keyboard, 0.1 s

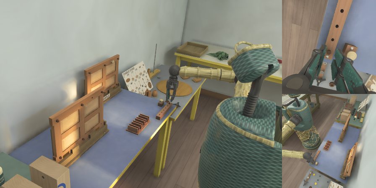R 305 913 1722, 0 100 0, -89 0 45, 24. Base. Camera 995, 4 46 89, 100 -8 0

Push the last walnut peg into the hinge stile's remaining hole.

> f3 w1
